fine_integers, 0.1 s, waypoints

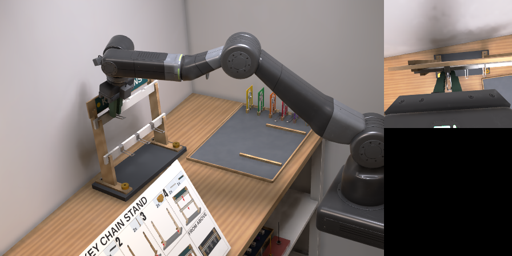R 812 180 272, 26 -2 -97, -8 -100 -1, 13. Base. Camera -242 1352 1107, 47 -72 -51, -86 -51 -8
81225,18003,27190,31077,-1313,4099,1278,0,0,0

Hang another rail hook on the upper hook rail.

81297,17978,27029,31097,-1182,4076,2379,0,-10,-8
